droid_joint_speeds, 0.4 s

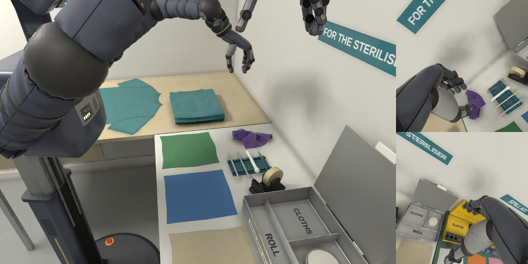R joints 127 26 -78 59 -96 101 -147, 596 -188 1512, 0 0 -100, 100 0 0, 96, tips 15 -12 123, 21 106 124, 4 106 125, -13 107 122, -28 104 102. L joints 126 51 -109 102 82 -73 58, 578 245 1274, 0 0 -100, -99 -10 0, 30, tips 15 -23 124, 21 -68 125, 4 -69 125, -12 -70 122, -28 -72 110. Torso joints 813. Base. Camera 496 -663 1611, -6 83 -56, 100 6 -1

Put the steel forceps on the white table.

[0.00, 0.00, 0.00, 0.00, 0.00, 0.00, 0.00, 0.00, 0.000, 0.000, 0.000, 0.000, 0.000, 0.000, 0.000, 0.000, 0.000, 0.000, 0.000, 0.000, 0.000, 0.000, 0.000, -0.40, -0.19, -0.17, -0.18, -0.36, 0.34, 0.27, 0.69, 0.000, 0.011, 0.002, 0.000, -0.011, 0.002, 0.000, -0.004, 0.000, 0.000, 0.000, 0.000, 0.000, 0.000, 0.000, 0.000, 0.000, 0.000, 0.000]
